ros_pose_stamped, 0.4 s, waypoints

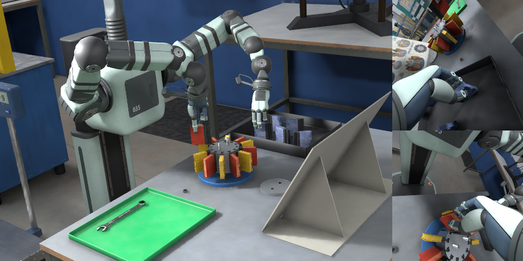R 385 -49 153, 5 -17 -98, -52 84 -17, 7, tips 13 30 105, 18 50 104, 3 49 103, -8 34 56. L 407 256 59, -5 10 -99, -44 89 11, 7, tips 12 -28 104, 20 -48 105, 5 -49 105, -8 -36 48. Base. Camera 1416 -1276 784, -60 71 -37, 79 61 -9
right_pose: {position: {x: 0.3851, y: -0.0493, z: 0.1531}, orientation: {x: -0.273, y: 0.958, z: -0.088, w: 0.003}}
right_gripper: {position: 0.0074}
right_thumb: {thumb_x: 0.0129, thumb_y: 0.0296, thumb_z: 0.1047}
right_index: {index_x: 0.0178, index_y: 0.0501, index_z: 0.1041}
right_middle: {middle_x: 0.0033, middle_y: 0.0491, middle_z: 0.1026}
right_ring: {ring_x: -0.0080, ring_y: 0.0336, ring_z: 0.0556}
left_pose: {position: {x: 0.4070, y: 0.2562, z: 0.0591}, orientation: {x: 0.227, y: -0.972, z: -0.053, w: 0.012}}
left_gripper: {position: 0.0073}
left_thumb: {thumb_x: 0.0125, thumb_y: -0.0284, thumb_z: 0.1044}
left_index: {index_x: 0.0200, index_y: -0.0478, index_z: 0.1055}
left_middle: {middle_x: 0.0053, middle_y: -0.0488, middle_z: 0.1052}
left_ring: {ring_x: -0.0082, ring_y: -0.0358, ring_z: 0.0475}
base: {forward: 0.0000, left: 0.0000, turn_left: 0.000}

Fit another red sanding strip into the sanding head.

right_pose: {position: {x: 0.3861, y: -0.0520, z: 0.1507}, orientation: {x: -0.278, y: 0.957, z: -0.087, w: -0.006}}
right_gripper: {position: 0.0000}
right_thumb: {thumb_x: 0.0131, thumb_y: 0.0410, thumb_z: 0.1015}
right_index: {index_x: 0.0175, index_y: 0.0451, index_z: 0.1025}
right_middle: {middle_x: 0.0037, middle_y: 0.0438, middle_z: 0.1000}
left_pose: {position: {x: 0.4071, y: 0.2554, z: 0.0596}, orientation: {x: 0.227, y: -0.972, z: -0.053, w: 0.013}}
left_gripper: {position: 0.0000}
left_thumb: {thumb_x: 0.0125, thumb_y: -0.0294, thumb_z: 0.1044}
left_index: {index_x: 0.0200, index_y: -0.0468, index_z: 0.1055}
left_middle: {middle_x: 0.0053, middle_y: -0.0478, middle_z: 0.1052}
left_ring: {ring_x: -0.0082, ring_y: -0.0350, ring_z: 0.0482}
base: {forward: 0.0001, left: 0.0000, turn_left: 0.000}
